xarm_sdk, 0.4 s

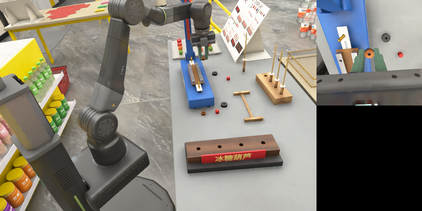R 662 -62 109, 1 0 -100, 72 -69 1, 19. Base. Camera -206 -726 664, 50 63 -60, 70 -70 -15
arm.set_servo_cartesian([662.3, -61.5, 108.6, 179.7, -0.1, 46.0])
arm.set_gripper_position(144)
base.move(0.0, 0.0, 0.0)

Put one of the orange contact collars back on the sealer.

arm.set_servo_cartesian([647.7, -2.2, 149.5, 179.9, -0.2, 46.0])
arm.set_gripper_position(0)
